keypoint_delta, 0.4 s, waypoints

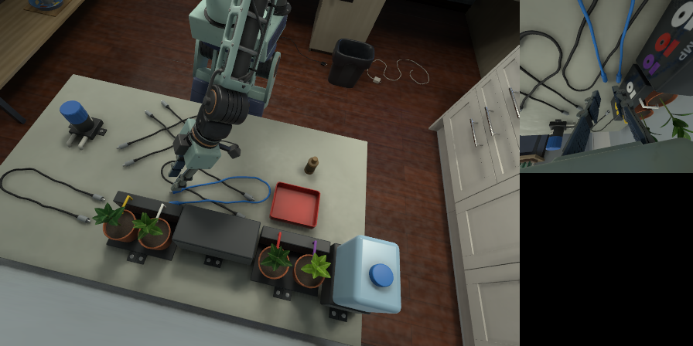R -166 624 293, -48 86 -15, 31 1 -95, 30. Base. Camera 703, 7 89 45, 100 -8 0

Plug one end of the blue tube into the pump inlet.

R501503499499500499499500499 B500500500
